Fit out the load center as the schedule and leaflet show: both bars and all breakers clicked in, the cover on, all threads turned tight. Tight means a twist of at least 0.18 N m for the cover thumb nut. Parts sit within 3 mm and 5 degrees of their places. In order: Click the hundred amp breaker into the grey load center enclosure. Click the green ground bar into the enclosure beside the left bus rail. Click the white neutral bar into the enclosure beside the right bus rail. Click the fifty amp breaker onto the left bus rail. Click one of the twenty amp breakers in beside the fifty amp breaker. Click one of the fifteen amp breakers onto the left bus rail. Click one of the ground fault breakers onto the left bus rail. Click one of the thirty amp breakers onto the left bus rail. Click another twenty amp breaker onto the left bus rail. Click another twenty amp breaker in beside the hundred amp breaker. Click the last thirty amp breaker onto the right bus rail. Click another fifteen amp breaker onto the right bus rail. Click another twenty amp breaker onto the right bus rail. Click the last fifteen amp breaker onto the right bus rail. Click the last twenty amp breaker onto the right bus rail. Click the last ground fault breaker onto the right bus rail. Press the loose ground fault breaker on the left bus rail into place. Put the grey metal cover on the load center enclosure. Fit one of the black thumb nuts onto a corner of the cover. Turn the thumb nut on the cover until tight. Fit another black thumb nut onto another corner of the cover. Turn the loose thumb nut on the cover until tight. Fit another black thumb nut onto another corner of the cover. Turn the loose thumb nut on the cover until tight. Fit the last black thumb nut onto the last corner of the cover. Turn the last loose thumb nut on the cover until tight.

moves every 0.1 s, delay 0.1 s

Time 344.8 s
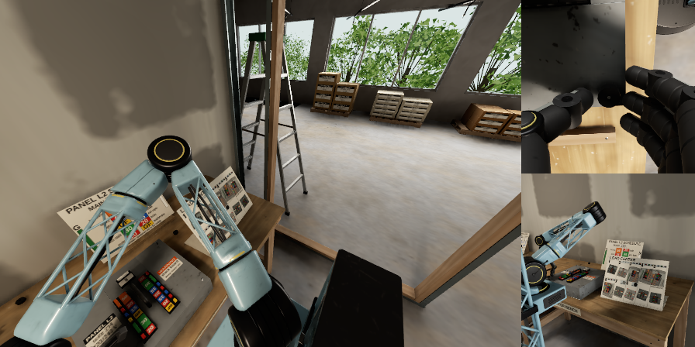C533 R400676267500600500583500444032t500471676i530526678m500527678r470526678e433565371

R500500499500456500500
R501500500500456500500
R500500500500455500500e493522507
R500500499500455500500
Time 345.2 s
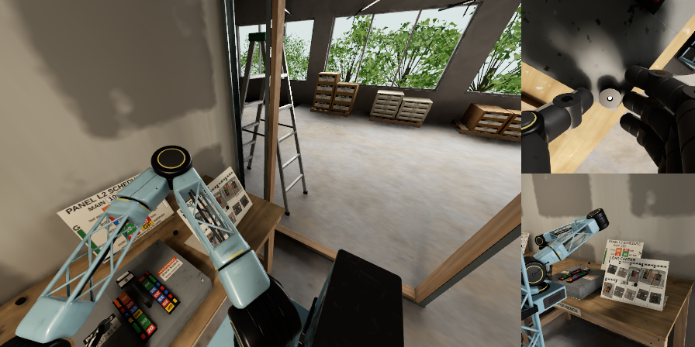C533 R400676267500600500600500505032t500471676i530526678m500527678r470526678e430575375

R500501499500456500500e492524507
R500500499500459500500
R501500499500473500500
hold
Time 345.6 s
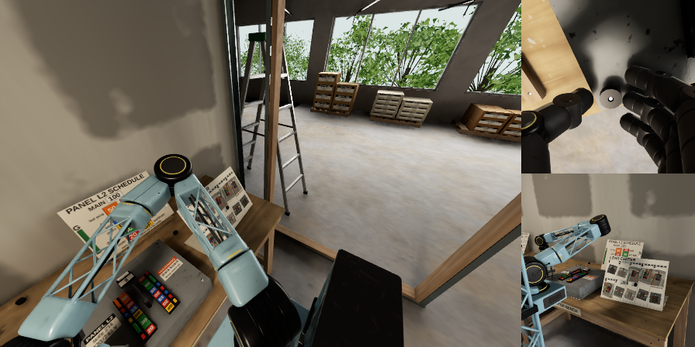C533 R400676267500600500578500562032t500471676i530526678m500527678r470526678e427584377

hold
hold
Rt500501500i500498500m500498500r500499500
Rt500505500i500495500m500495500r500496500
Ri500495500r500492500
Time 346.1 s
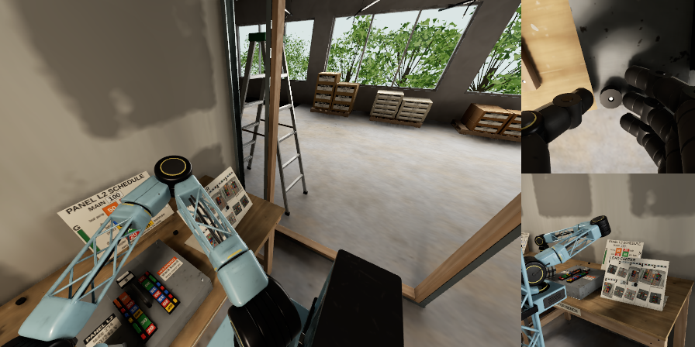C533 R400676267500600500572500569032t500471676i530526678m500526678r470526678e426585378

R500500500500501500500i500495500m500500499r500496500
R500500500500502500500t500505500i500495499m500501499r500496500
R499500500500506500500i500496500m500501500r500496501e500500499
R500500500500520500500t500504500i500497500r500496500
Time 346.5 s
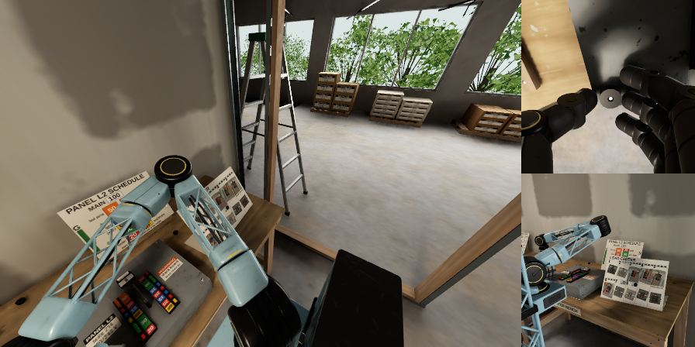C533 R400676267500600500573500568026t500476676i530520678m500526678r470521678e427585378

R500500500500534500500t500503499i500498500m500497500r500499500e504485495
R500500501500543500500t500510496i500495498m500493498r500497498
R500500501500545500500t500517493i500492497m500490497r500493497e506479494
R500500501500545500500t500517493i500492497m500490497r500493497
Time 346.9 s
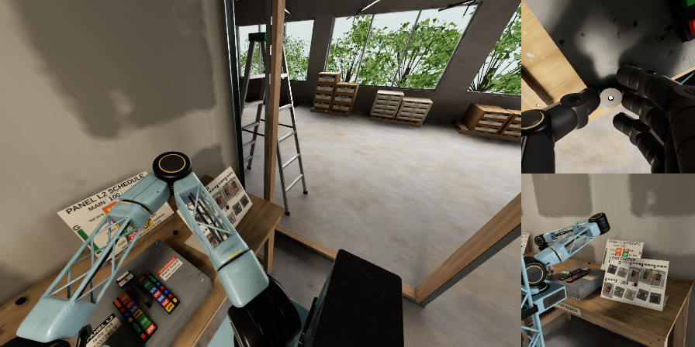C533 R400676267500600500594500533021t500480675i530516678m500524678r470517678e428579376

R501499501500544500500t500517493i500493498m500488497r500493498e507478492
R502499501500544500500
R503500500500545500500t500515494e508478491
R503499500500545500500t500513495r500500501
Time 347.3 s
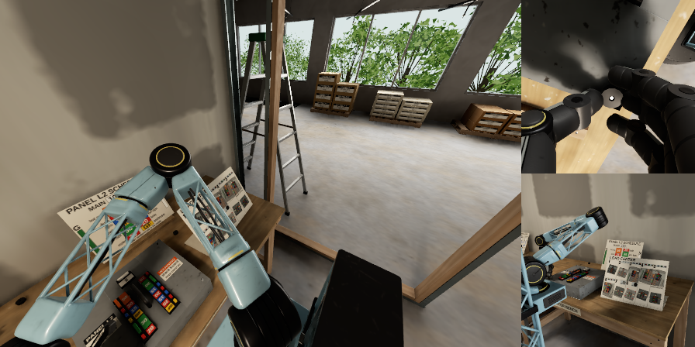C533 R400676267500600500596500471018t500483674i530508675m500524678r470509675e431570372

R503499500500546500500t500511496i500501501m500489497r500502501e508476488
R503500499500546500500t500510496i500502501m500491497
R503500498499546500500t500509497i500503502m500492498r500502501e509475485
R503500498499547500500t500508497i500503501m500493498r500503501
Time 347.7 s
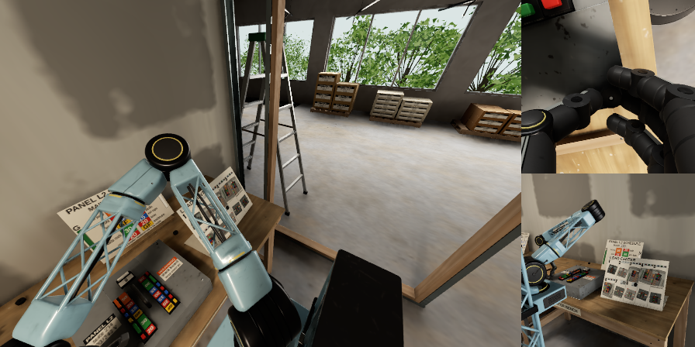C533 R400676268500600501558501419019t500482675i530508675m500524678r470510676e434560367

R502500498499542500500t500508497i500503501m500494498e509478485
R502500498500525500500t500508497m500495498
Rm500495499
Rt500510497
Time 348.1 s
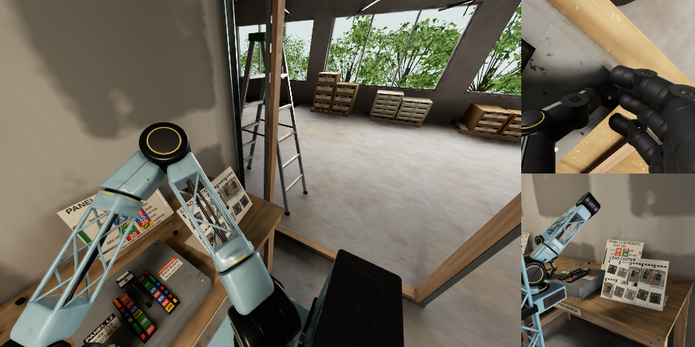C533 R400676268499600501507501400019t500480676i530511676m500522678r470513676e438551362

Rt500511496i500499500
Rt500515494i500497499m500492497r500497499
Rt500523490i500493497m500487496r500493497
R501500497499506500500t500525488i500492496m500486495r500492496
R501500497499523500500t500525488i500493497m500485495r500493497
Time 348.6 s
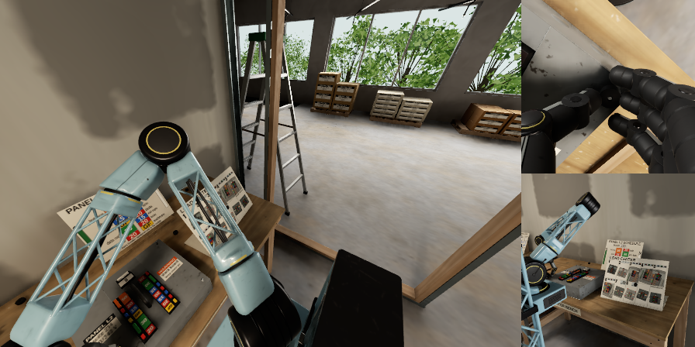C533 R400676268499600501506501400018t500481675i530509676m500523678r470510675e438550361

R502500496499539500500m500484495e507478482
R502499496500547500500r500498500e508475477
R501500496499548500500e509474474
R500500495499549500500t500523489m500483494e511473471
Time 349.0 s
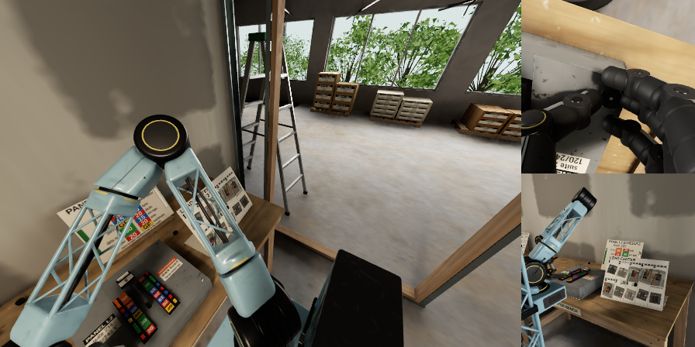C533 R401676268500600501461501408017t500483675i530502673m500523678r470504673e441543355

R500499495499550500500e511473469
R499500495500550500500e511474468
R498500495500551501500e511475466
R498499496500552501500e512476465
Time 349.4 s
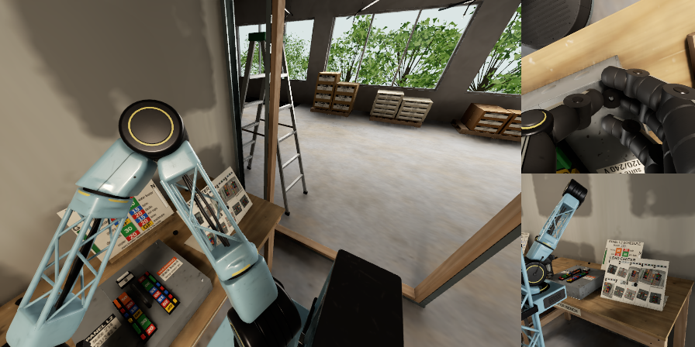C533 R401676268500600501411501455017t500483675i530502673m500524678r470504673e446532343

R497499496499553501500e511477465
R497500496499554501500m500482494e511480464
R496499497500555501500t500522490e511482464
R496499497500555501500e510484465
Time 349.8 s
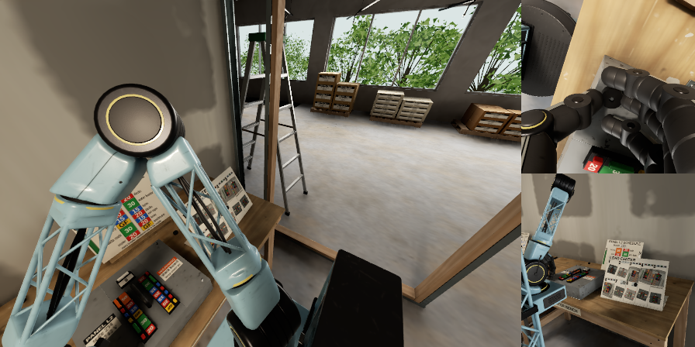C533 R402676267500600500404500528017t500483674i530502673m500524678r470503673e450522329

R496500498500553501500e508487469
R496500500499542501500m500481493e506491476
R496500501500531500500e505494483
R496500501500522500500m500479492e502496489
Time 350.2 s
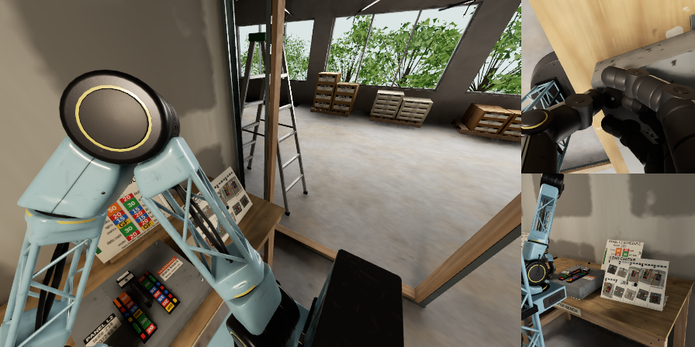C533 R401676267500600500446500584017t500484674i530502673m500525679r470503673e454517317

R497500501500516500500
R497500502500509501500
hold
hold
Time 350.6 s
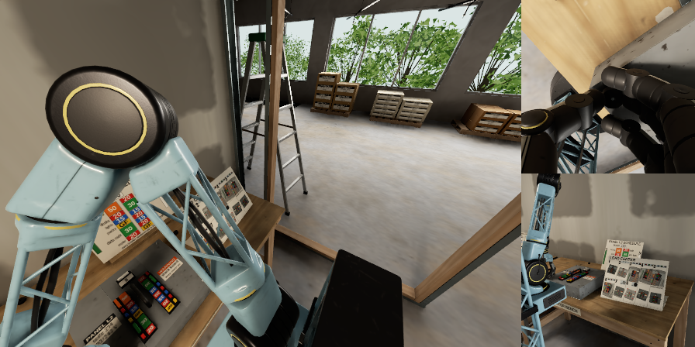C533 R401676266500600500466500594018t500485674i530502673m500526679r470503673e455516313

Rt500514494m500485495
Rt500504499m500496499
Rt500499500m500501500
Ri500501500r500501500
Rt500500499i500502500m500501500r500502500
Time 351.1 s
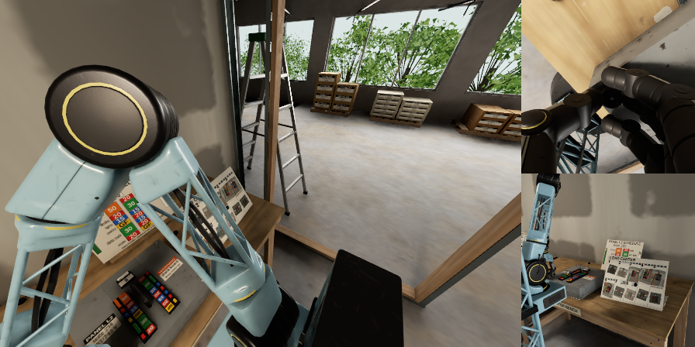C533 R401676267500600500467500594021t500482675i530502673m500526679r470503673e455515313

Rt500501499m500501500
Rt500499499i500504500m500504500r500504500
Rt500494500i500513503m500506500r500513503
Rt500489500i500520504m500507499r500518504
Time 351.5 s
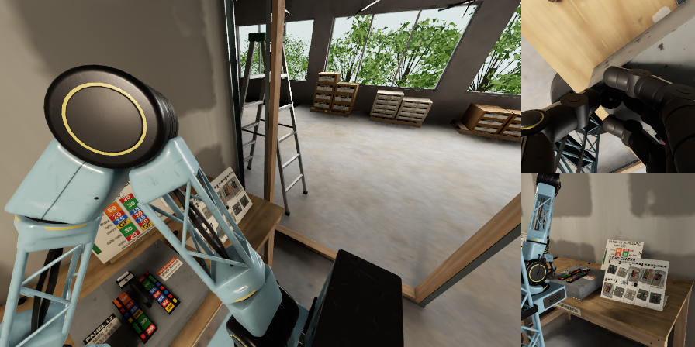C533 R401676267500600500467500595026t500479675i530505673m500529679r470507673e455515313

Rt500488501i500519504m500504499r500517504
Rt500493501i500513503m500500499r500512502
Rt500498501i500507502m500498500
Rm500497500r500503501
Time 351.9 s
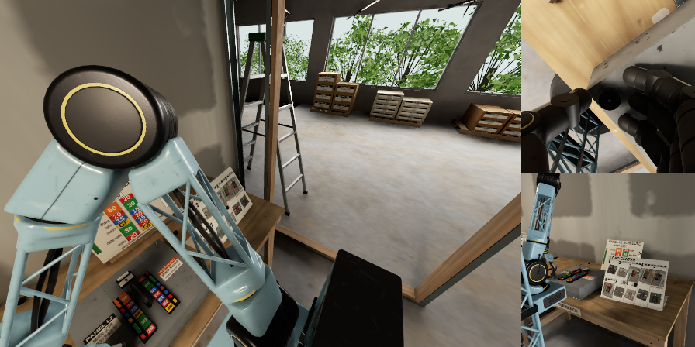C533 R400676267500600500467500594040t500469676i530525677m500533678r470525677e455516313

Rt500501500m500497500r500502501
Rt500501500m500497500
R501500500500499500500i500501500m500497500
hold
R500500500
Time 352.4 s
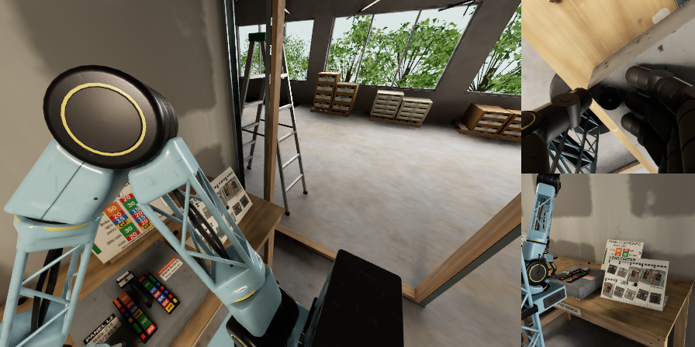C533 R401676267500600500466500594035t500470676i530527678m500529678r470528678e455516313

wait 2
Rr500499500
Rt500502500i500499500m500499500
R500500500500499500500t500505498i500498499m500497499r500497499
Rt500501500i500499500m500499500r500499500
R500500500500498500500
R500500500500490500500
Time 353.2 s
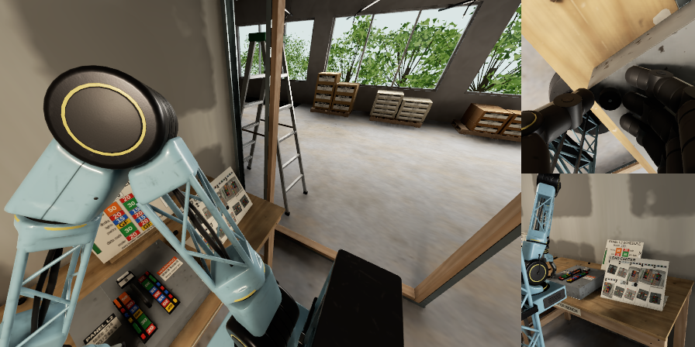C533 R401676267500600500466500594030t500473675i530526677m500526678r470526678e455516313

R501500500500479500500
R501500501500464500500e494508521
R501500501500452500500
R500500501500446499500e489515534
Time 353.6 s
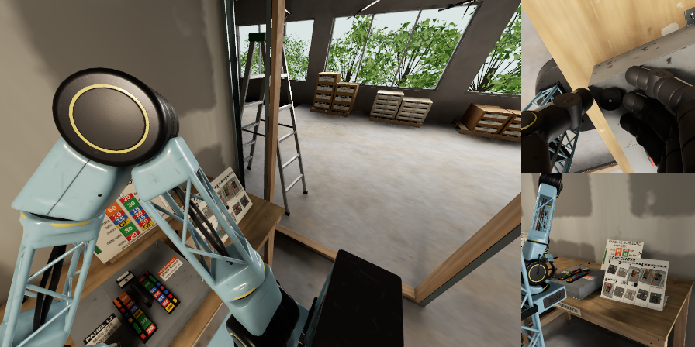C533 R401676267499600500441500580032t500471676i530527678m500527678r470526678e454517317

R500500500500444499500
R500500500500445500500e487520537
R500501501500446500500
R500501501500447500500e487524537
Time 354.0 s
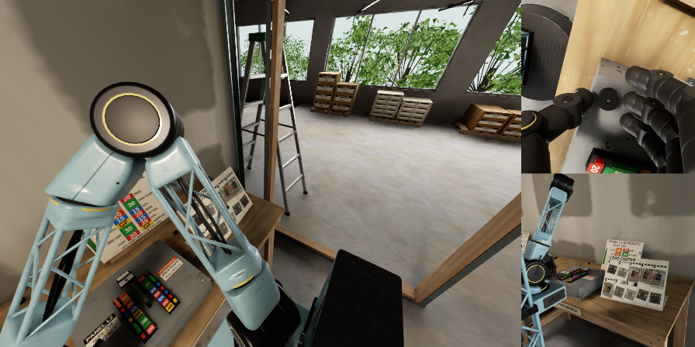C533 R401676267500600500401500515032t500471676i530527678m500527678r470526678e450524331

R499500500500448500500
R500500500500451500500e488526533
R500500500500468499500
R500501500500487499500
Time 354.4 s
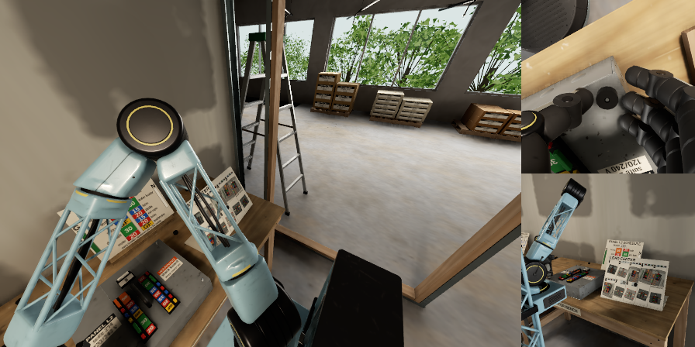C533 R401676267499600500417499444032t500471676i530527678m500527678r470526678e445533345

hold
hold
Rt500501500i500499500m500499500r500499500
Rt500505500i500496500m500495500r500495500
